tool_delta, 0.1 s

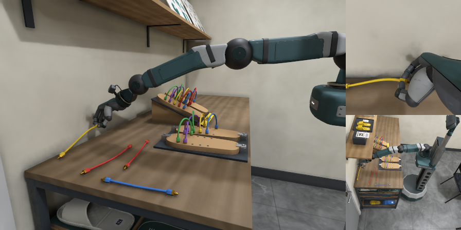R -290 246 757, -38 85 -37, -70 0 72, 2, tips 17 34 107, 18 57 108, 6 44 66. Base. Camera 307, 0 25 97, 100 -1 0

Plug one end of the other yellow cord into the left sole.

R510500484500500500498t500503499i501498499m500500500 B500500500
